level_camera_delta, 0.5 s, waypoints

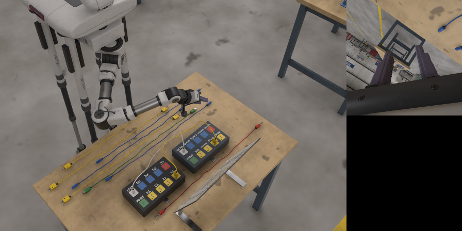R 172 1437 1288, 70 60 37, -70 66 27, 39. Base. Camera 1649, 1 77 64, 100 -1 0

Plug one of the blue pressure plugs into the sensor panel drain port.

R499524547442457467501 B500500500
